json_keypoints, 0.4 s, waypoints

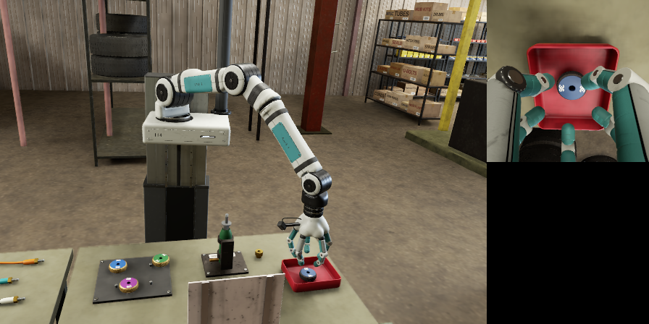R 550 460 89, 3 2 -100, -71 70 -1, 62, tips 0 -39 147, 37 -12 146, 23 32 146, -23 32 146, -36 -12 146. Base. Camera 1567 128 786, -93 10 -35, 8 99 6
{"arm": {"points": [546.8, 458.0, 209.2, 579.3, 431.1, 89.6, 521.0, 489.0, 89.0], "thumb": [0.0, -38.6, 146.7], "index": [36.5, -11.9, 146.4], "middle": [23.3, 31.9, 146.2], "ring": [-22.8, 31.8, 146.2], "little": [-36.3, -11.9, 146.5]}, "base": [0.0, 0.0, 0.000]}

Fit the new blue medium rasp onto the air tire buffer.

{"arm": {"points": [546.4, 375.4, 334.8, 594.0, 359.9, 218.2, 538.7, 420.6, 216.5], "thumb": [0.0, -39.3, 146.7], "index": [37.4, -12.2, 146.4], "middle": [23.3, 31.8, 146.1], "ring": [-22.7, 31.8, 146.1], "little": [-37.1, -12.5, 146.4]}, "base": [0.1, -0.2, 0.000]}
